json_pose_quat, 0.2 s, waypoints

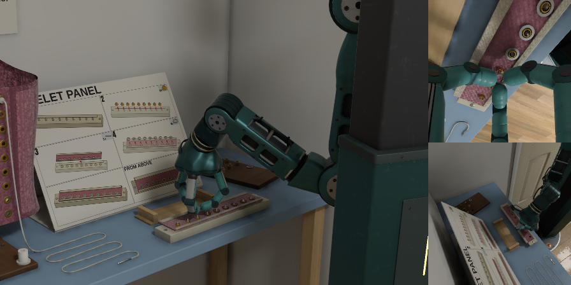R 288 226 791, 0 0 -100, -93 -38 0, 10, tips 0 -13 136, 12 7 136, -12 7 137. Base. Camera -1028 729 1391, 88 -36 -30, -37 -93 3
{"arm": {"position": [0.288, 0.226, 0.791], "rotation": [0.002, -0.830, 0.558, 0.000], "gripper": 0.010, "thumb": [0.000, -0.013, 0.136], "index": [0.012, 0.007, 0.136], "middle": [-0.012, 0.007, 0.137]}, "base": [0.000, 0.000, 0.000]}

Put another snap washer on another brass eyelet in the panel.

{"arm": {"position": [0.289, 0.226, 0.775], "rotation": [0.000, -0.827, 0.562, 0.000], "gripper": 0.000, "thumb": [0.000, -0.012, 0.135], "index": [0.010, 0.006, 0.134], "middle": [-0.010, 0.006, 0.135]}}
